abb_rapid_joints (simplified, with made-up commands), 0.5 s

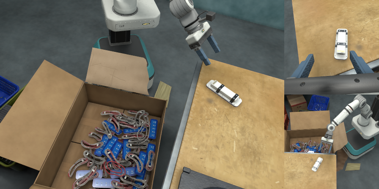R joints -9 31 84 53 32 110, 771 201 917, 58 51 -64, 65 -76 -2, 80. Torso joints 282. Camera 1317 -263 1498, -57 20 -80, 24 97 7
MoveAbsJ [-8.5,30.5,83.9,53.4,31.5,109.9], v10, fine, tool0;
g_MoveTo 80.0;
Set_torso [282.0];

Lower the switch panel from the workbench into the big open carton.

MoveAbsJ [-10.4,35.5,78.1,44.2,25.0,123.8], v100, fine, tool0;
